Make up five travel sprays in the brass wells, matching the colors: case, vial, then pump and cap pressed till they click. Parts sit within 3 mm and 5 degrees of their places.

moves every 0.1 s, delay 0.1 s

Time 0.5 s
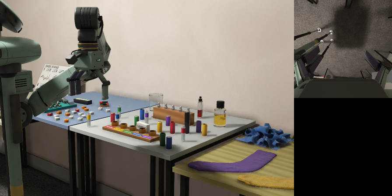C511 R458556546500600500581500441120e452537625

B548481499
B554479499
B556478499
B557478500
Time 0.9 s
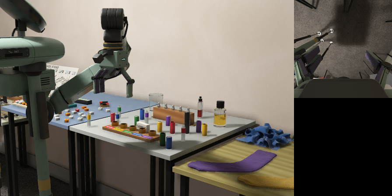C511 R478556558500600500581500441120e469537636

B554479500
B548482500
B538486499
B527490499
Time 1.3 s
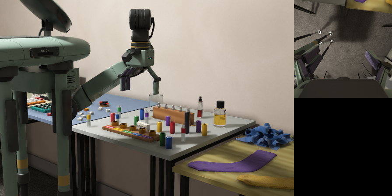C511 R499556571500600500581500441120e490537649

B513495500
hold
hold
hold
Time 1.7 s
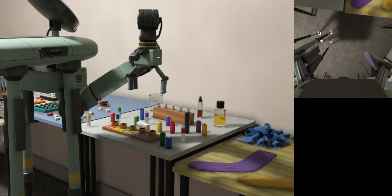C511 R503556574500600500581500441120e497537654

hold
hold
hold
R500501501500500500460
R502504507500499500460
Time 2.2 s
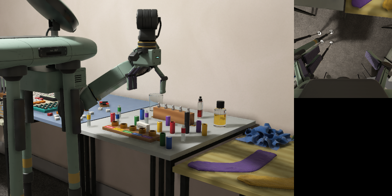C511 R503556574500600500581500441120e497537654

R504509515500497500460
R507515526500494500460
R510520535500492500460
R511524540500490500460
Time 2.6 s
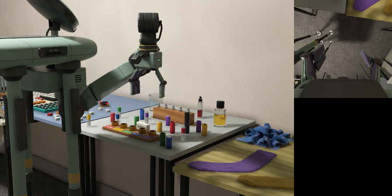C511 R504560580500600500583500445096e497540661

R511525542500489500460
R512525543500488500463
R512525543500487501500
R512525542501487501500e479505542
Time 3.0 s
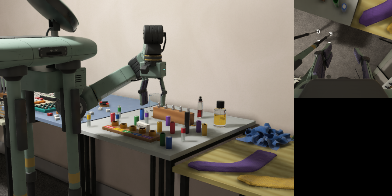C511 R509571598501600499591499459060e495547680

R512525542501487500500e476503540
R511526543501487500500e478511538
R511526541500488500500
R511528541500488500500e476511533
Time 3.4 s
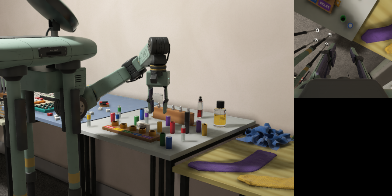C511 R514582617500600500597500478041e486551697

R511528539500489500500e472503530
R509528534500491500500e477506524
R507527527500493500500
R504522515
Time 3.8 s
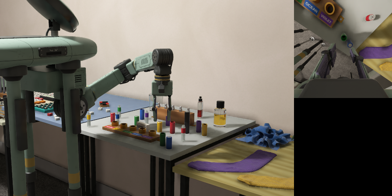C511 R518594633500600500600500494041e475555710

R501515505501499500500
R500507500
R500502499
hold
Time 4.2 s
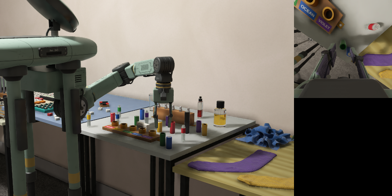C511 R519601637500600500600500497041e473559713

hold
hold
R500507500
R500515500
R500523500
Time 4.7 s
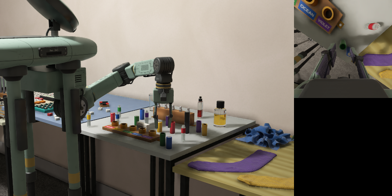C511 R519602637500600500600500497041e474559713

R500526500
R500523500
R500515499
R500507500
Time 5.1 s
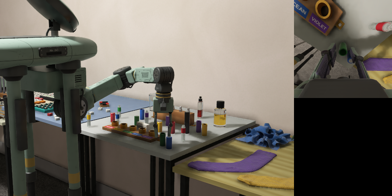C511 R519612637500600500600500497041e474564714

R500502500
hold
hold
hold
R500500500500500500460
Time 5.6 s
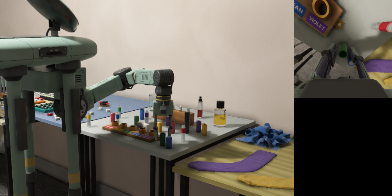C511 R519614637500600500600500497041e474565714

hold
hold
hold
hold
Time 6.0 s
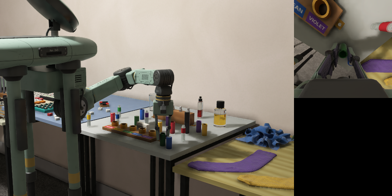C511 R519614637500600500600500497023e474565714

hold
hold
hold
R500496500
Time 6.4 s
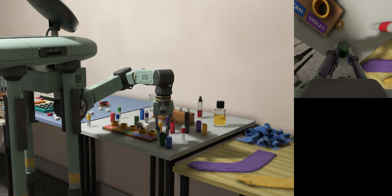C511 R519614637500600500600500497022e474565714

R499488501
R494481509500502500500
R486477520500503500500
R478479530500505500500e464489520
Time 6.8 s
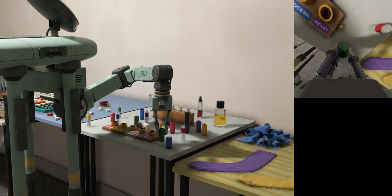C511 R518608640500600500600500495022e472563715

R473483537500506500500e453486522
R471487539500506501500e452496523
R471490540500507501500e449497520
R472493540500507501500e446495516
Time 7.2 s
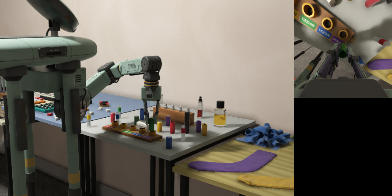C511 R506601655501600500599499487022e454560724

R471493540501507501500e442493513
R471495540501507501500e442497510
R472497540500506501500e442498505
R475502535500505501500e446499502
